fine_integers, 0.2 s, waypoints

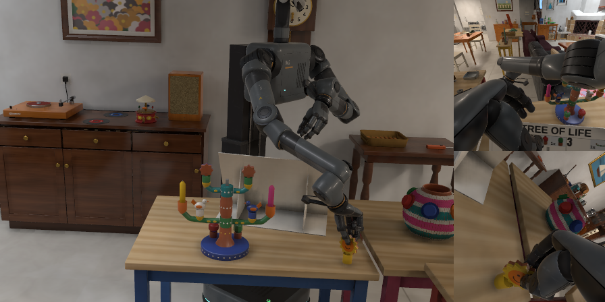R 604 -406 85, 27 -2 -96, 12 99 1, 6, tips 16 36 123, 25 59 125, 6 58 124, -13 40 60. L 317 -239 357, -39 -42 -82, -73 68 0, 40, tips 17 -19 123, 26 -75 125, 6 -75 125, -13 -40 67. Base. Camera 1121 -1731 754, -59 76 -28, 78 62 3
60427,-40643,8498,1767,28669,-108,563,1628,3633,12325,2453,5857,12494,560,5834,12432,-1327,4047,6002,31654,-23881,35719,10216,-23505,3174,3976,1689,-1871,12344,2608,-7488,12469,560,-7505,12473,-1310,-4024,6684,0,0,0

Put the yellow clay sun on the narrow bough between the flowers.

60259,-40878,10950,2383,28621,-192,0,2128,6915,10672,2353,4051,11761,560,4270,11589,-1323,4047,5896,31617,-23878,35730,10216,-23508,3176,3957,1695,-1846,12345,2586,-7454,12465,560,-7455,12465,-1323,-4049,6605,0,-2,-5
